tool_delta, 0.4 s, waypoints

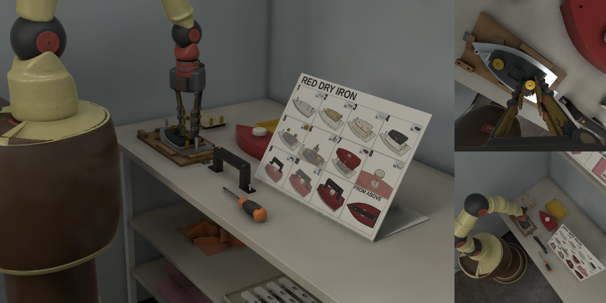R -105 629 1755, 1 100 0, 94 0 -34, 22. Base. Camera 701, 0 37 93, 100 -1 0

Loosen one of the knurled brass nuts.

R500500499500500398490 B500500500
